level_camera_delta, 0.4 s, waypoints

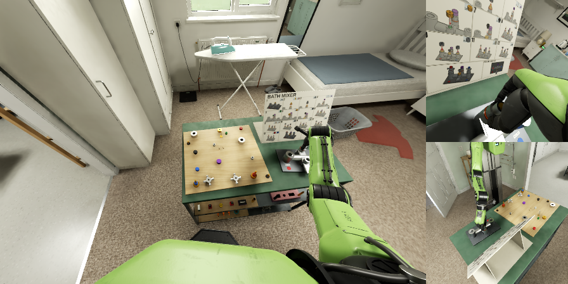R 509 642 457, 0 100 0, 78 0 63, 13, tips 15 28 124, 15 68 125, 7 44 69, -10 40 60. Base. Camera 734, 0 80 60, 100 0 0

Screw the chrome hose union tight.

R500500500500500500501t485501500i515499500m500500504r500500504 B500500500
